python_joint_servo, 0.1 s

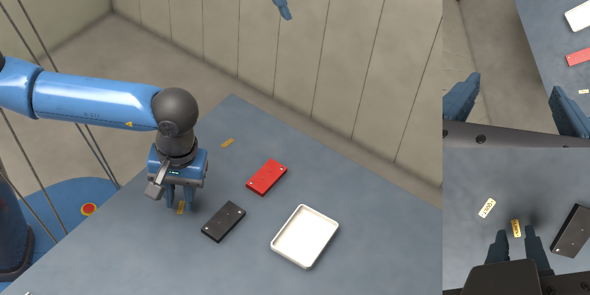R joints 13 -7 97 0 -91 -91, 384 -289 28, -1 0 -100, 98 -21 -1, 25. L joints -27 30 93 2 -93 134, 620 -72 302, 43 -27 -86, -88 -32 -34, 94. Torso joints 845. Camera 425 -960 931, 3 66 -75, 100 -4 0
right.servo_j([0.234, -0.115, 1.700, -0.004, -1.589, -1.592])
right.gripper.move(0.025)
left.servo_j([-0.475, 0.522, 1.626, 0.039, -1.618, 2.338])
left.gripper.move(0.094)
torso.move(0.845)

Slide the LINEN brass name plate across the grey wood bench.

right.servo_j([0.241, -0.112, 1.661, -0.005, -1.552, -1.597])
